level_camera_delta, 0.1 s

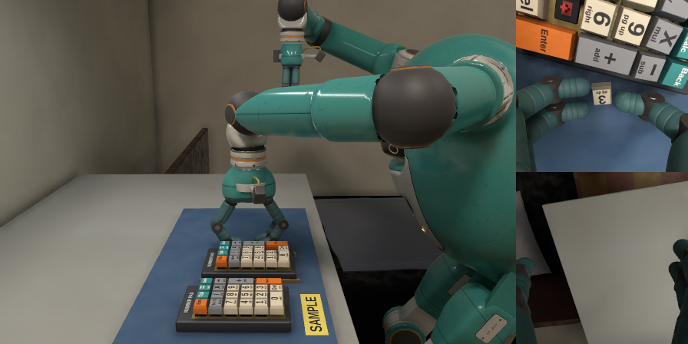R 84 128 1202, 0 100 0, -12 0 -99, 126, tips 0 -75 146, 12 74 147, -12 74 147. L -17 330 756, 0 100 -1, -98 0 -19, 19, tips 0 19 130, 12 -18 131, -12 -17 131. Camera 349, 0 25 97, 100 1 0

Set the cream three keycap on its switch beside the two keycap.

R500500500 L500501500500500500491t500497500i500504500m500504500
